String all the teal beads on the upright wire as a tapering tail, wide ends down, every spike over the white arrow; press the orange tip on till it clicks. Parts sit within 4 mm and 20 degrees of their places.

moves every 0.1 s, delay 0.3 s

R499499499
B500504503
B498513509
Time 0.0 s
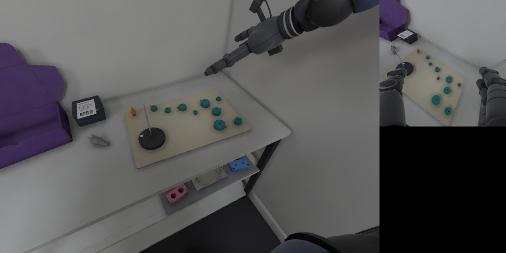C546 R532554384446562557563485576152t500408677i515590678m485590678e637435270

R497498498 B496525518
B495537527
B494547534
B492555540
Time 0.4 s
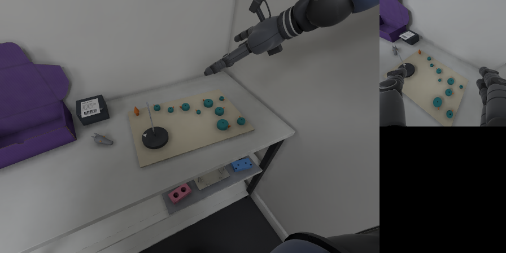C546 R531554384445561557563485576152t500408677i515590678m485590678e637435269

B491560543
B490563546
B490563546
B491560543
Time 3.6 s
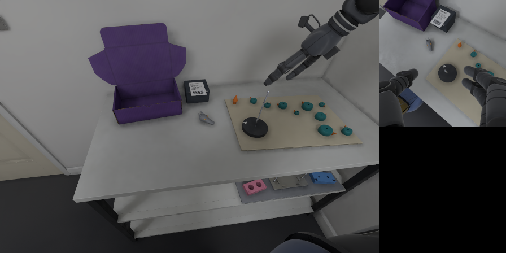C546 R581572381465591524578514561096t500435677i515554678m485554678e657452266

R553521498484509490500t500509500e476487534
R552521498485509490500t500500499i500499500m500499500e477491538
R552522498486509489500t500506499i500493499m500493499e489504540
R554524498486509488500t500504500i500499500m500499500e488508545
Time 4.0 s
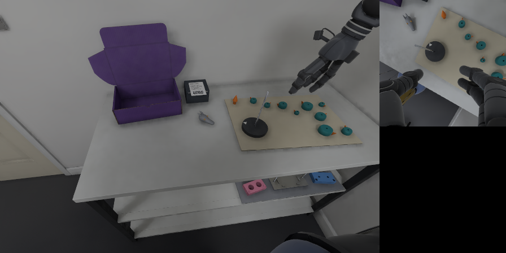C546 R605582380478597505587518546076t500447677i515545678m485545678e653451274

R554525498486508488500t500505500e479505549
R552524498486508488500t500504500i500498500m500498500
R549526498487508488500t500502500i500501500m500501500
R545529498489507488500
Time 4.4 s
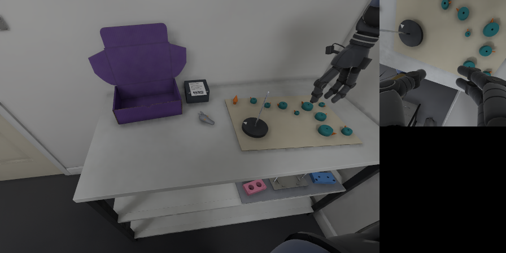C546 R628592379490599486594513530067t500452676i515542678m485542678e648451289

R534534498492505490500
R521536498496503493500
R510529498
R502519498500500498500
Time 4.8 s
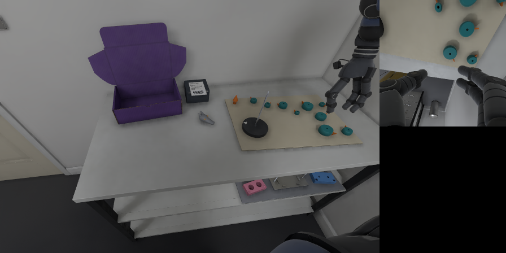C546 R649605377502595469598504518065t500455676i515543678m485543678e639454309

R499508498
hold
hold
hold
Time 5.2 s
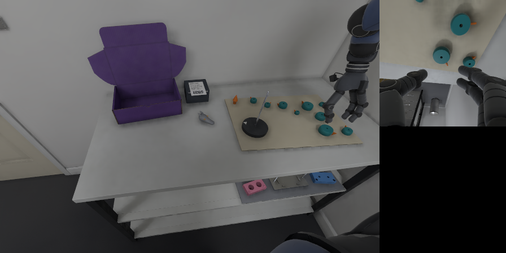C546 R652616377505594466599500516066t500455676i515543678m485543678e639461318

hold
R499498499
R498497498
hold
hold
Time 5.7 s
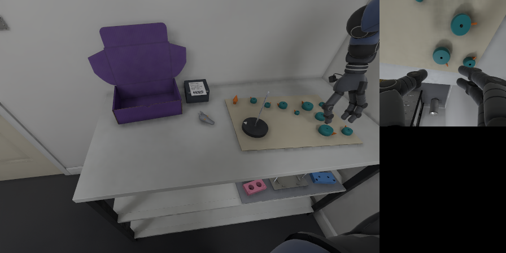C546 R653616377506594466599500516066t500455676i515543678m485543678e639461319

hold
R498505501
R497513503
R496522504
